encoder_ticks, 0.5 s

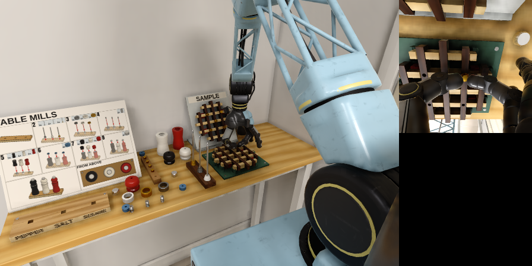R joints 2 40 -16 107 17 34 58, 685 -170 42, 2 -3 -100, 6 -100 3, 5, tips 0 -16 158, 30 95 176, 0 13 160, -30 95 176. Torso joints 524. Base. Camera -73 313 547, 83 -34 -44, -38 -93 -1
2071,2503,1861,3265,2236,2434,2712,5,0,-16,158,30,95,176,0,13,160,-30,95,176,524,0,0,2048

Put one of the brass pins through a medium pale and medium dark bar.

2071,2503,1861,3265,2236,2434,2712,8,0,-18,158,30,95,176,0,14,160,-30,95,176,524,0,0,2048
